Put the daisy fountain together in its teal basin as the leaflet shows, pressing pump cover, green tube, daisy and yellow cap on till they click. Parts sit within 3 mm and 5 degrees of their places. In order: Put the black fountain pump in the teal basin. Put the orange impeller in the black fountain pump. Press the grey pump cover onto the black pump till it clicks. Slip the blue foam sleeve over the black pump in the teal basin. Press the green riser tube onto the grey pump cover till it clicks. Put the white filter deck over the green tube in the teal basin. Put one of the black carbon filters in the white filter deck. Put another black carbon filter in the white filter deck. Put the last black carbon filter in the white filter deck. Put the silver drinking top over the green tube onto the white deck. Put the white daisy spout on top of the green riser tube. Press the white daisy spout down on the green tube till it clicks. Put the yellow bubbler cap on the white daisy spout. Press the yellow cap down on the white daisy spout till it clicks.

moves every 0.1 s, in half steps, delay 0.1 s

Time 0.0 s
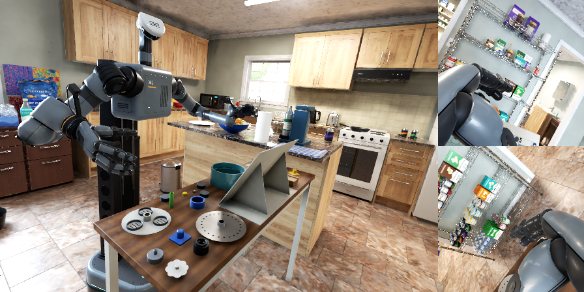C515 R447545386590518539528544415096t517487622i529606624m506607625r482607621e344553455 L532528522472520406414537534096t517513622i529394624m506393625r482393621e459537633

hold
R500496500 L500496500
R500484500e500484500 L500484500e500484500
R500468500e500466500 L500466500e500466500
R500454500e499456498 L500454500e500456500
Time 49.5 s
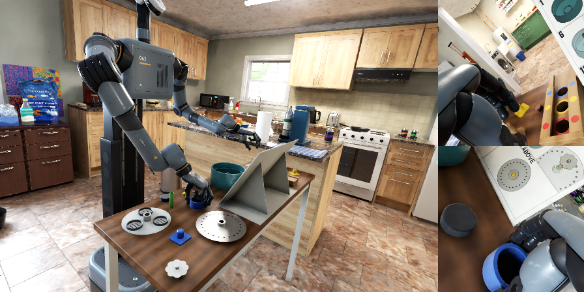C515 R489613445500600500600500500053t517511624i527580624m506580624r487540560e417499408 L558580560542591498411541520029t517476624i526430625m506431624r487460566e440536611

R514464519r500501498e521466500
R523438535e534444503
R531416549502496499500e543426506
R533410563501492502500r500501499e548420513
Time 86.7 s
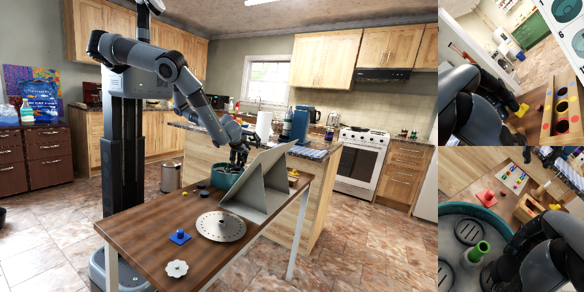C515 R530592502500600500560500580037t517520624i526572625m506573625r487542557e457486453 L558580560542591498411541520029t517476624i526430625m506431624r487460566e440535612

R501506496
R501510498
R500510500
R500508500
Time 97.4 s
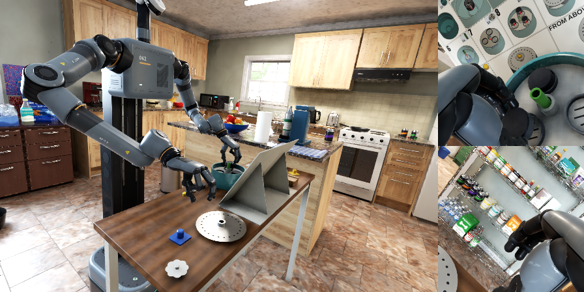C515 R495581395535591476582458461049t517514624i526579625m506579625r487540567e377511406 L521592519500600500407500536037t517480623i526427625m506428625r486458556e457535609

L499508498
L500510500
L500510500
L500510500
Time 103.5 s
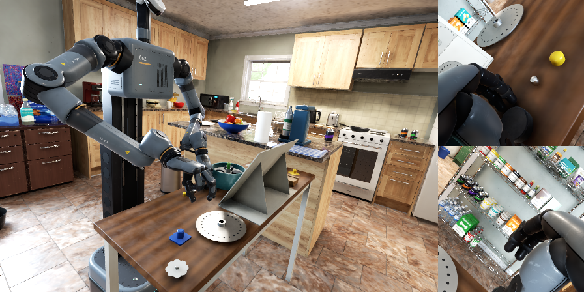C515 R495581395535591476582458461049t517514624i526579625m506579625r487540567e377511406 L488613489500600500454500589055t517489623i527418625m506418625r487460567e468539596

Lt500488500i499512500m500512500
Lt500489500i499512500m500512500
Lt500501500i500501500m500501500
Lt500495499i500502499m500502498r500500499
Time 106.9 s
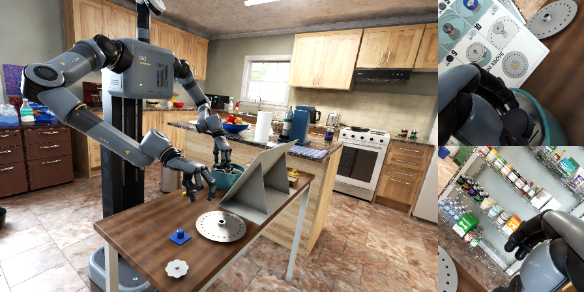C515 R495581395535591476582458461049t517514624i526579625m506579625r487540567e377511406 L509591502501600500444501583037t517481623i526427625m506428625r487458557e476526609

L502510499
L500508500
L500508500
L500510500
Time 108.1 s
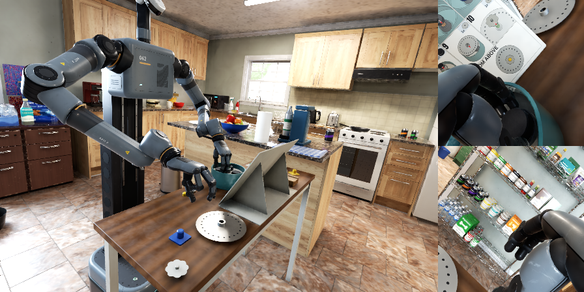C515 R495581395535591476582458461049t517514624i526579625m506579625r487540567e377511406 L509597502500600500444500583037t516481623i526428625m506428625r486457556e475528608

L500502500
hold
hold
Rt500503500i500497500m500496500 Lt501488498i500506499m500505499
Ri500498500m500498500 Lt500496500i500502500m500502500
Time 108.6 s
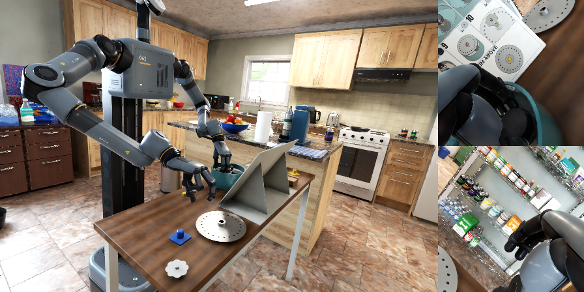C515 R495581395535591476582458461048t517514624i526579625m506578625r487540567e377511406 L509597502500600500444500583037t516481623i526428625m506428625r486457556e474528608

Rt500508499i500496500m500496499r500500498 Lt500501500i500499500m500499500
Rt500501500i500499500m500498500r500500501 Lt500501500i500499500m500499500
Rt500506499i500496499m500496499r500500499 Lt500501500i500498500m500498500
Rt500499500i500499500m500501500r500500501 Lt500502500i500498500m500498500
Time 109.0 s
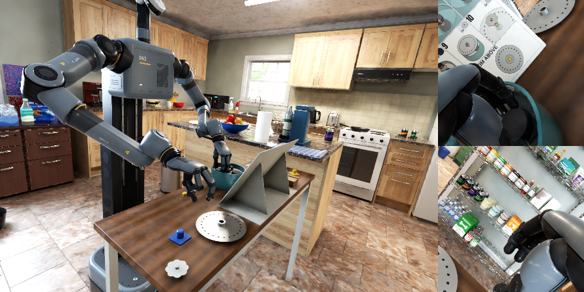C515 R495581395535591476582458461039t517519623i526575625m506574625r487540566e377511406 L509597502500600500444500583041t516483624i526426625m506426625r486457556e474528608

Rm500501500 Lt500505500i501494500m500494500r500501502
Ri500501500 Lt501504500r500501505
Lt501501500r500501505
Li500499500r500501505
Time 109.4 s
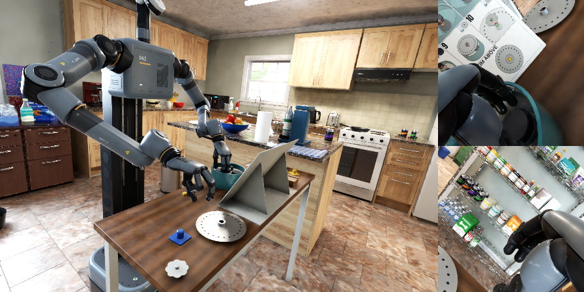C515 R495581395535591476582458461040t517519623i526575624m506575625r487540567e377511406 L509597502500600500444500583050t517487624i527420625m506420625r487458561e474528608

Lr500501505
L500498500r500501504
L500496500r500501503
L500494500
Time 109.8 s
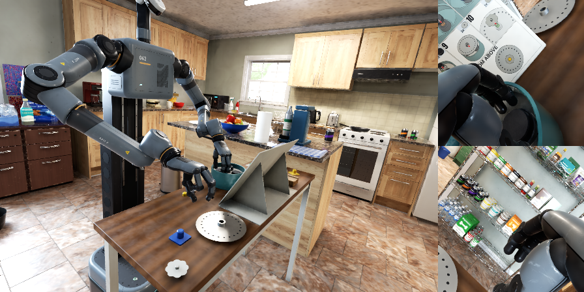C515 R495581395535591476582458461040t517519623i526575624m506575625r487540567e377511406 L509597502500600500444500583050t517486624i527420625m506420625r487459566e475528608

L502490501
L515480508e519480509
L532470518e525466515
L549456533500498500500e524454526
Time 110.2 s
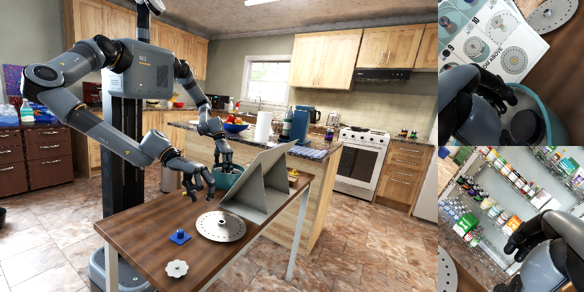C515 R495581395535591476582458461040t517519623i526575624m506575625r487540567e377511406 L513593504500600500444500583050t517486624i527420625m506420625r487460566e478524610

L560444547499494496500e519442536
L560442568496486493500
L552448585495478489500
L539460597494470485500
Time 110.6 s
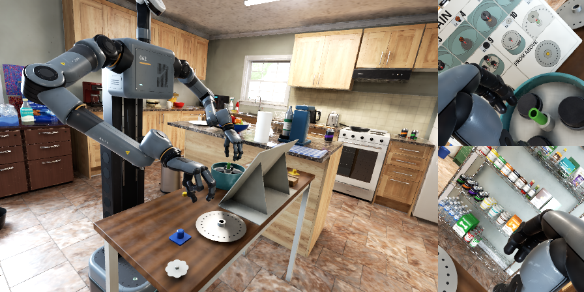C515 R495581395535591476582458461040t517519623i526575624m506575625r487540567e377511406 L526581518505600498436505576050t517486624i527420625m506420625r487460566e477511620

R501500504501498502500 L531468606491464484500
R515510516505490509500 L532476609492462479500
R532524530508482521500 L538478608493460477500
R551538547513472532500e589470484 L545482604491456478500
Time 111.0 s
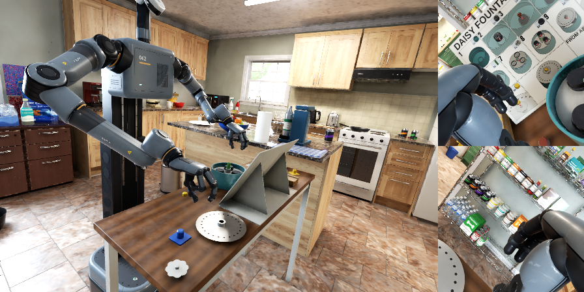C515 R498584399529594482588466466040t517519623i526575624m506575625r487540567e382510405 L534574541520598494419520555050t517486624i527420625m506420625r487460566e458508630

R566550562516466539500e619454488 L553482601491452478500
R566556562515468535500e632458503 L553484595493454477500
R556558555513472530500 L549486583494458479500
R532552532509480522500 L534490561495468483500
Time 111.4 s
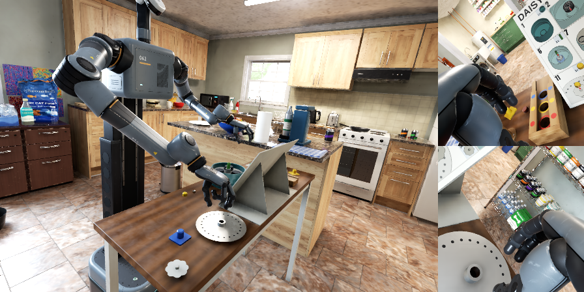C515 R511597412506600497599493487041t517518623i526575624m506575625r487540567e409502406 L546570561537593497410536524050t517486624i527420625m506420625r487460566e441518628

R514544513506488515500 L521492538497480488500
R502526501504494507500 L509496516498490494500
Le499504498
hold
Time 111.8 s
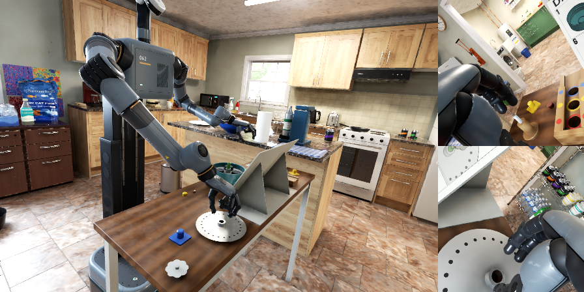C515 R513603414500600500600500493041t517518623i526575624m506575625r487540567e418500409 L549569566542591499410541515050t517486624i527420625m506420625r487460566e437522625

hold
R500520500
R499540498499502498500
R499542498 L500500500
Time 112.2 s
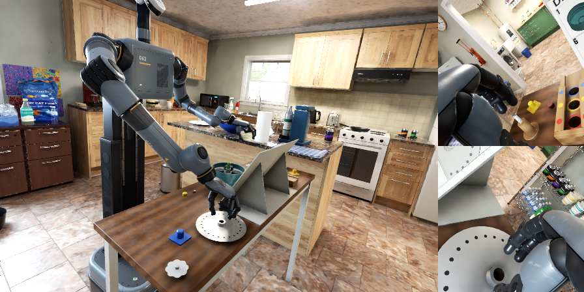C515 R513607414500600500600500492041t517518623i526575624m506575625r487540567e418505411 L549569566542591499410541515050t517486624i527420625m506420625r487460566e437522625

R499536498
R500520500
hold
hold
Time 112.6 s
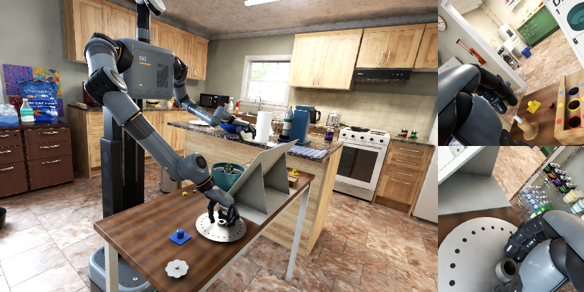C515 R513612414500600500600500492041t517518623i526575624m506575625r487540567e418509413 L549569566542591500410541515050t517486624i527420625m506420625r487460566e437522625

hold
Rt500503500i500498500m500497500
Rt500508500i499492500m500492500
R500500500t500512500i499489500m500488500
Rt500511500i499489500m500488500
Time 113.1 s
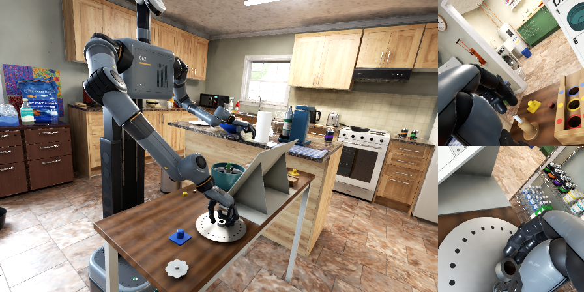C515 R513612414500600500600500492026t517525623i525568625m506568625r487540567e418509413 L549569566542591500410541515050t517486624i527420625m506420625r487460566e437522625

Rt500510500i499492500m500495500
Rt501507498i500497499m500497498r500500499
Rt502517494i500494497m500493496r500500497
Rt503524490i499489495m500489494
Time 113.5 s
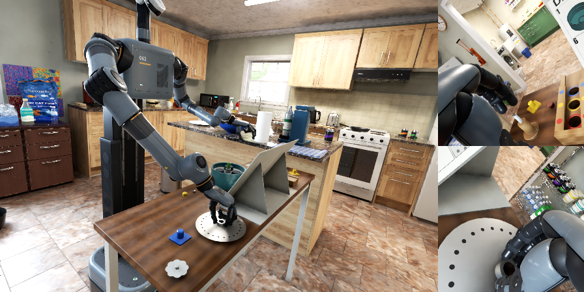C515 R513612414500600500600500492021t517528624i525566625m506565625r487540566e418509413 L549569566542591500410541515050t517486624i527420625m506420625r487460566e437522625

Rt503523492r500500497
Rt503524492i499486496m500487495r500500497
Rt503521493i499488497m500489496r500500497
Rt502516495i499490498m500491497r500500497
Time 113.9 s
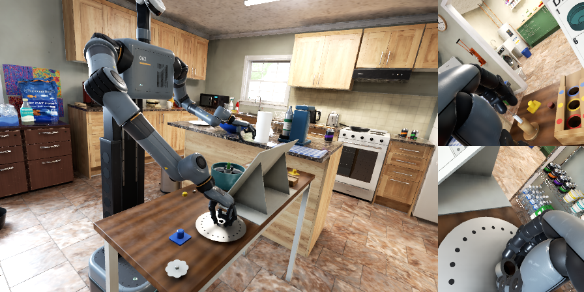C515 R513612414500600500600500492020t516529623i525566624m506564624r487540562e418509413 L549569566542591500410541515050t517486624i527420625m506420625r487460566e437522625

Rr500500497
R498496501t502517495
R494482500r500501498
R486462502
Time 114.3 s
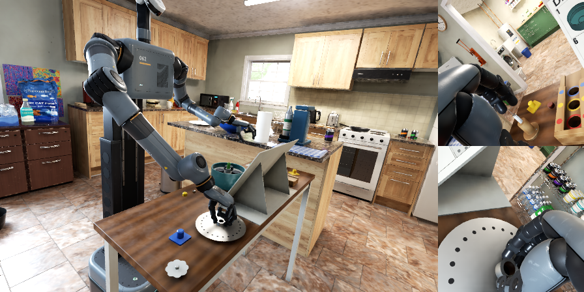C515 R512611414500600500600500492020t516529623i525566625m506564624r487541558e417508412 L549569566542591500410541515050t517486624i527420625m506420625r487460566e437522625

R472436510500498500500
R458416521t502518495i499490497r500501499
R444414537500494500500t503521493i499488496m500490496e448432457
R439420555500492500500t503524492i499487496m500488495r500501499e446436466
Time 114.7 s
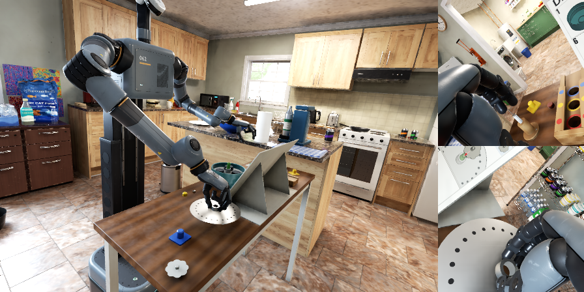C515 R503594418501600500600499494020t517529623i525565625m506564624r487542557e406496403 L549569566542591500410541515050t517486624i527420625m506420625r487460566e437522625

R443432575501490502500t503525491e456452477
R454442591501490502500i499487496e473464487
R478454602501490502500e503480497
R503462612501490502500e535492506
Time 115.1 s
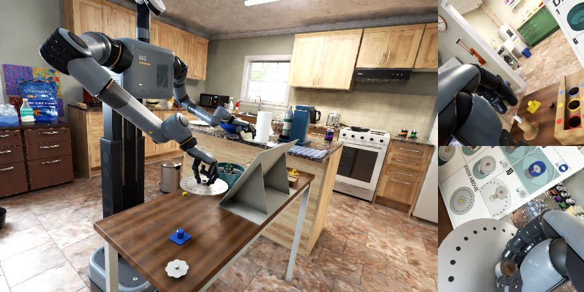C515 R494581437501600499600499501019t517529623i525565625m506564624r486543557e400488400 L549569566542591500410541515050t517486624i527420625m506420625r487460566e437521625

R526472611501492502500
R540480609500492500500
R547482609500492500500
R547484609500494500500e583512540
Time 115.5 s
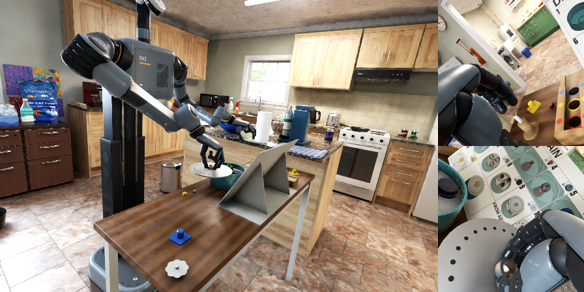C515 R502576461500600499600500507019t517529623i525565625m506564624r486543557e415492405 L549569566542591500410541515050t517486624i527420625m506420625r487460566e437522625

R545486612500494500500
R544494608500492500500
R543504610502490499500e573524564
R540514609500490500500e569524572
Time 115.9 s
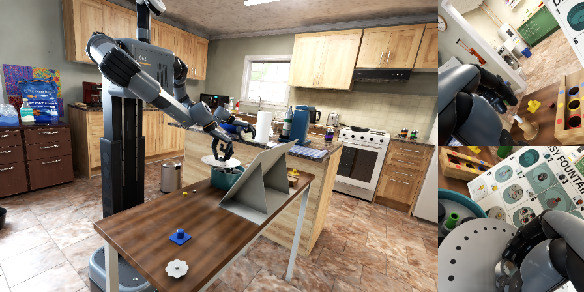C515 R512576486500600500599500513019t517529623i525565625m506564624r486543557e432495417 L549569566542591500410541515050t517486624i527420625m506420625r487460566e437521625

R538524601500490500500e560530576
R535528592499490498500e546530572
R529524571501492498500e534524561
R521518544
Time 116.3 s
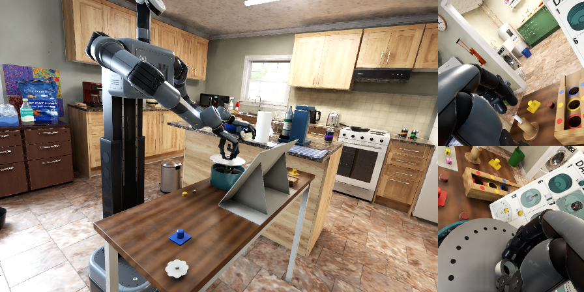C515 R520581506500600499598500520019t517529623i525565625m506564624r486543557e444501433 L549569566542591500410541515050t517486624i527420625m506420625r487460566e437522625

R512510519
hold
hold
hold
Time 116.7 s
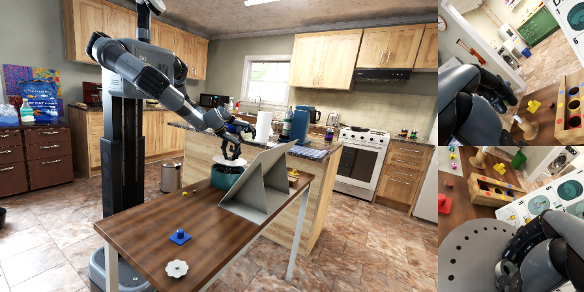C515 R521582508500600500598500520019t517529623i525565625m506564624r486543557e445503436 L549569566542591500410541515050t517486624i527420625m506420625r487460566e437521625

hold
R499502496502500499500
R496506495503500497500
R496508495
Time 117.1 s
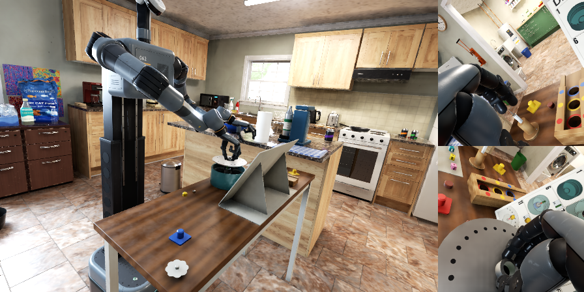C515 R521583508501600501598499520019t517529623i525565625m506564624r486543557e444504435 L549569566542591499410541515050t517486624i527420625m506420625r487460566e437521625

R499508496
R500508500
R501510502
R500510500
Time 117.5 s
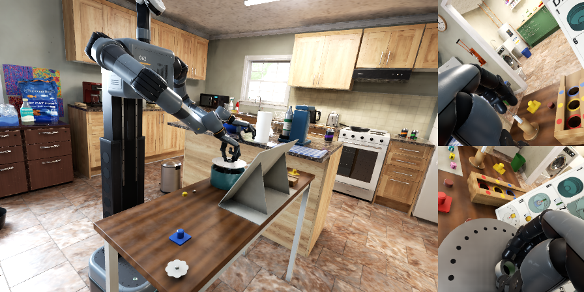C515 R521585508502600501598498520019t517529623i525565625m506564624r486543557e443505435 L549569566542591500410541515050t517486624i527420625m506420625r487460566e437521625

R500510500
R498510499
R498508499
R500508500
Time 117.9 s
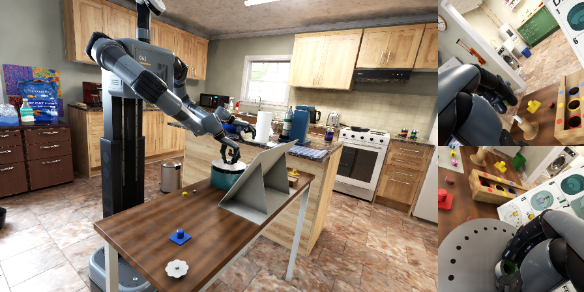C515 R521588508502600501598498520019t517529623i525565625m506564624r486543557e443507436 L549569566542591500410541515050t517486624i527420625m506420625r487460566e437521625

R500510500
R500510500
R500508500
R500508500
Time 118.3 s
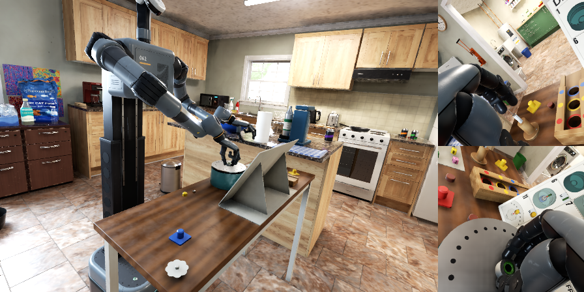C515 R521590508502600501598498520019t517529623i525565625m506564624r486543557e442508437 L549569566542591500410541515050t517486624i527420625m506420625r487460566e437521625

R500508500
R500506500
R500504500
R499504498
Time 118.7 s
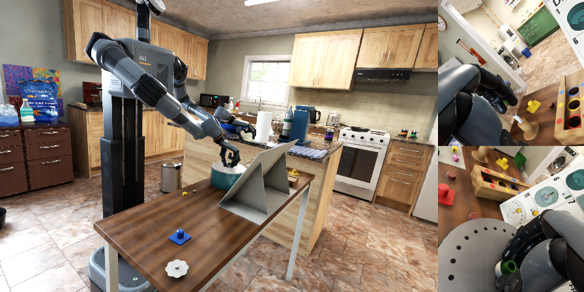C515 R521592508502600501598498520019t517529623i525565625m506564624r486543557e442509438 L549569566542591500410541515050t517486624i527420625m506420625r487460566e437521625

R499504498
hold
R500502500
R500502500
hold
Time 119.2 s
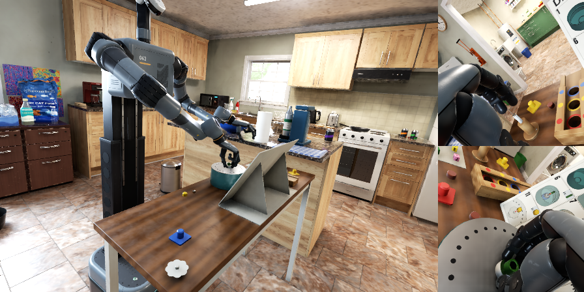C515 R521592508502600501598498520021t517528623i525566625m506565625r486543557e442510438 L549569566542591500410541515050t517486624i527420625m506420625r487460566e437521625

hold
Rt501512497i499493498m500494498
R500500500t501500500i500499500m500499500
R500498500t500499500i500501500m500501500
Rt500499500i500502500m500502500
R498494501t500499500i500502500m500502500
R498488499t500498500i500503500m500502500
R497470490501502498500t500492500i501508500m500509500r500499504e501480481
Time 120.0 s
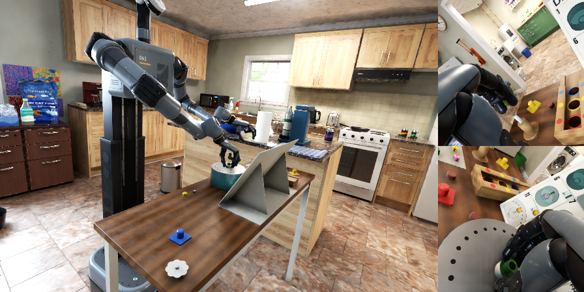C515 R521591508502600501598498520026t517526623i525569625m506567625r486543557e442509437 L549569566542591499410541515050t517486624i527420625m506420625r487460566e437521625

R493454477501504496500t500487500i501512500m500514500r500498506
R484458446500512487500t500483500i501516500m500517500r500498507
R474472412502520479500t500483500i501515500m500516500r500499505
R467492389502524472500r500500504e412528428
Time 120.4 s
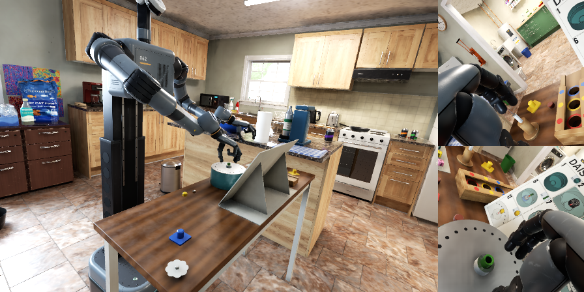C515 R518583496512599502599488511061t517508624i527586625m506586625r487540564e434508425 L549569566542591499410541515050t517486624i527420625m506420625r487460566e437521625

R465508379502526470500e402532437
R465516379502528470500e400534450
R467518379500528473500e401530460
R466518379500528477500e410520470
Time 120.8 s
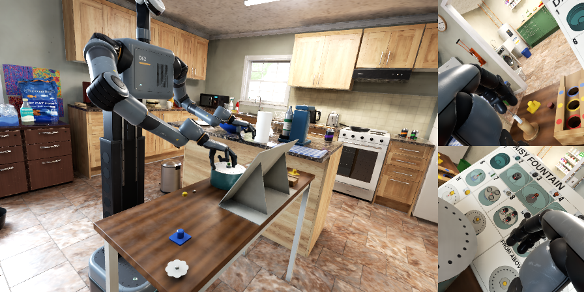C515 R511584469533594498594467491072t517502623i528590625m506591625r487540566e413514414 L549569566542591499410541515050t517486624i527420625m506420625r487460566e437522625

R467518380501528481500e422508475
R468518378500528487500
R468516378500528494500
R471514379499528498500e453486482
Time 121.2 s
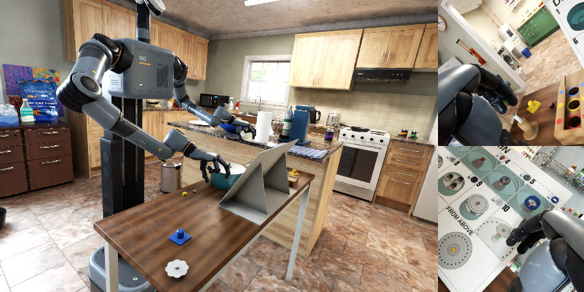C515 R504587443541591490586458471072t517502623i528590625m506591625r487540566e397514409 L549569566542591499410541515050t517486624i527420625m506420625r487460566e437521625

R471514379500528500500e464482483
R471514381501526502500e469482486
R471514379501526504500e471482488
R471512379505526509500e478478488
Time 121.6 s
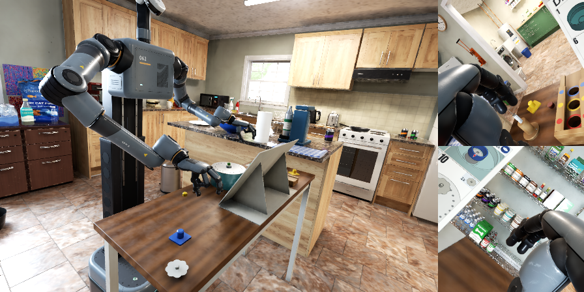C515 R498590416537591483579459454072t517502623i528590625m506591625r487540566e390510405 L549569566542591499410541515050t517486624i527420625m506420625r487460566e437521625

R471512379510526512500e483474486
R475510380513524515500e494470485
R475510380514524519500e502468487
R474510376514524521500e511466488
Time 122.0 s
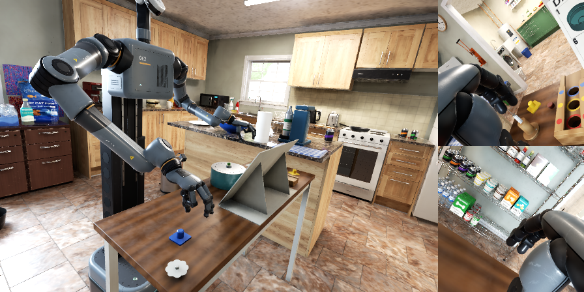C515 R491593389523596486573473437072t517502623i528590625m506591625r487540566e388504402 L549569566542591500410541515050t517486624i527420625m506420625r487460566e437521625

R473514379517524522500e524472491
R476524388517524522500e538478495
R481534406516522520500
R490538438513518517500
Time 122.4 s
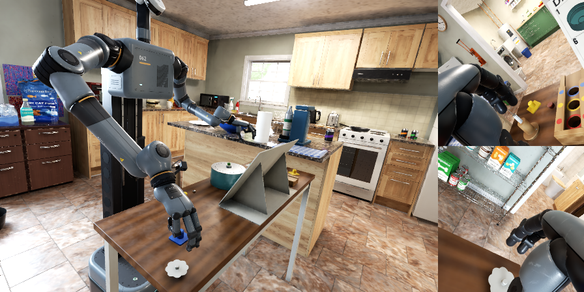C515 R485599365506600497563494422072t517502623i528590625m506591625r487540566e396500402 L549569566542591500410541515050t517486624i527420625m506420625r487460566e437522625

R496538472508514512500
R498524494
R498510501
hold
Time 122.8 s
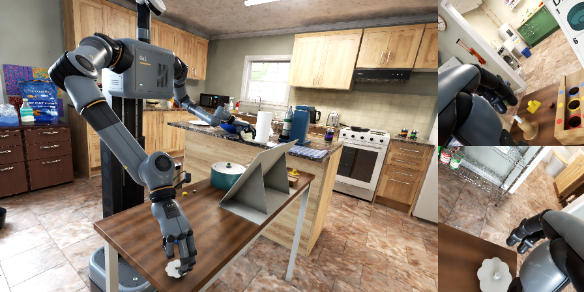C515 R485605361500600500558500419072t517502623i528590625m506591625r487540566e401502403 L549569566542591500410541515050t517486624i527420625m506420625r487460566e437521625

hold
R500520500501502502500
R500538500
R500542500
